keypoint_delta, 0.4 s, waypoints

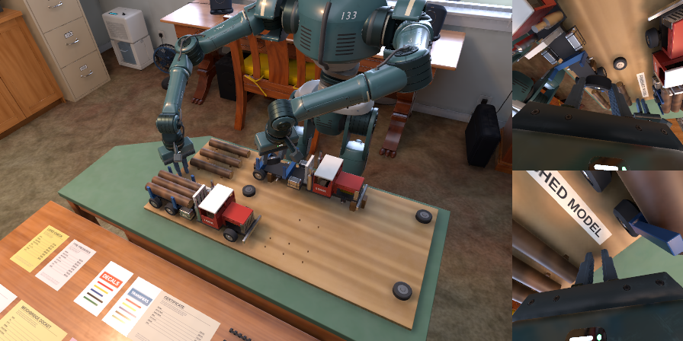R -314 821 865, 0 100 0, -86 0 -51, 16. L 7 669 745, -12 94 32, -94 -1 -34, 42. Base. Camera 845, -4 69 72, 100 6 0

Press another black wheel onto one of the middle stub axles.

R500513502505500501498500496 L530485643536513427522512382 B500500500
